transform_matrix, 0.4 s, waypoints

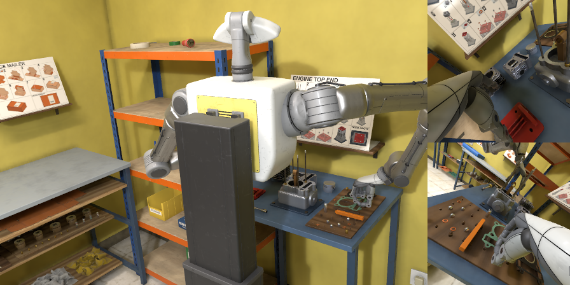R 512 -211 39, -3 10 -99, 3 99 10, 0, tips 19 44 122, 20 57 124, 7 48 72, -10 44 64. L 473 261 119, 0 0 -100, -98 21 0, 104, tips 9 10 133, 25 -112 135, 6 -113 135, -11 -113 131. Base. Camera -943 -703 817, 73 61 -31, 62 -78 -8
right matrix: -0.999 0.029 -0.033 0.512 0.026 0.994 0.103 -0.211 0.036 0.102 -0.994 0.039; gripper: 0.000; thumb: 0.019 0.044 0.122; index: 0.020 0.057 0.124; middle: 0.007 0.048 0.072; ring: -0.010 0.044 0.064
left matrix: -0.207 -0.978 0.000 0.473 -0.978 0.207 0.001 0.261 -0.001 0.000 -1.000 0.119; gripper: 0.104; thumb: 0.009 0.010 0.133; index: 0.025 -0.112 0.135; middle: 0.006 -0.113 0.135; ring: -0.011 -0.113 0.131
base: 0.000 0.000 0.000

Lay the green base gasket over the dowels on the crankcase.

right matrix: -0.999 0.029 -0.035 0.506 0.025 0.994 0.104 -0.187 0.038 0.103 -0.994 0.097; thumb: 0.019 0.048 0.121; index: 0.020 0.053 0.122
left matrix: -0.209 -0.978 0.000 0.473 -0.978 0.209 0.001 0.261 -0.001 0.001 -1.000 0.119
